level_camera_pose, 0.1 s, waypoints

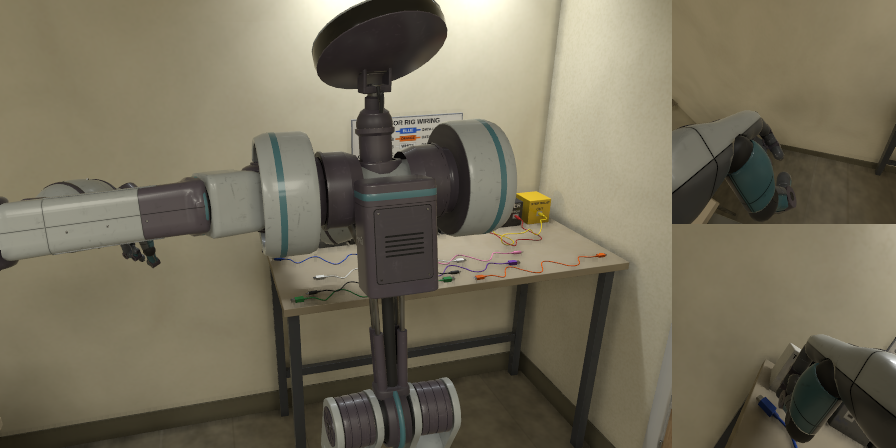R -215 780 1783, -13 84 53, -20 -54 82, 0, tips 30 54 100, 26 60 154, 8 54 93. L -520 600 1296, 15 97 20, 79 0 -61, 11, tips 24 -36 134, 26 -81 135, 8 -54 93. Base. Camera 817, -1 36 93, 100 2 0
R446695696487584553480446582000t500500500i500500500m500500500 L370650574515597520579500439011t500500500i500500500m500500500 B500500500

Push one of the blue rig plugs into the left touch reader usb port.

R446688695487583554482445581000t501501501 L370650574515597520580500439011t500501500m500501500
